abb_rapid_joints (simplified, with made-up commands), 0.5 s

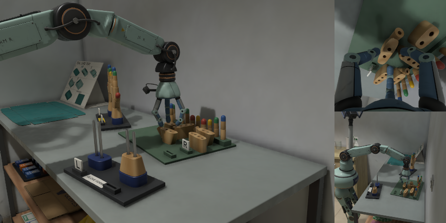R joints 2 61 46 0 67 1, 682 -28 88, 0 -1 -100, 100 -5 0, 53, tips 0 -34 146, 30 17 146, -30 17 147. Torso joints 313. Base. Camera 24 -882 372, 59 78 -22, 79 -61 -3
MoveAbsJ [2.1,61.5,46.2,-0.4,67.2,1.1], v10, fine, tool0;
g_MoveTo 52.5;
Set_thumb [0.0,-34.2,146.4];
Set_index [29.6,17.2,146.4];
Set_middle [-29.8,17.1,146.7];
Set_torso [312.9];
Set_base [0.0,0.0,0.0];

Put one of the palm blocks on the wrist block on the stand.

MoveAbsJ [2.3,63.6,46.4,0.0,64.6,0.7], v60, fine, tool0;
g_MoveTo 52.7;
Set_index [29.8,16.8,146.4];
Set_middle [-30.1,17.3,146.6];
Set_base [0.1,0.3,0.0];
